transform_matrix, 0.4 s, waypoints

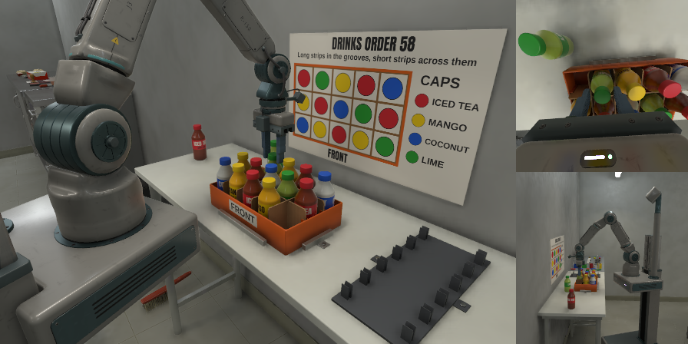R 487 -113 131, 0 -1 -100, -33 -94 1, 44. Base. Camera -226 -519 434, 77 50 -39, 53 -85 -2
matrix: 0.945 -0.327 -0.002 0.487 -0.327 -0.945 -0.007 -0.113 0.000 0.008 -1.000 0.131; gripper: 0.044
base: 0.000 0.000 0.000

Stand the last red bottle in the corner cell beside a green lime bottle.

matrix: 0.945 -0.327 -0.001 0.499 -0.327 -0.945 -0.008 -0.081 0.002 0.008 -1.000 0.181
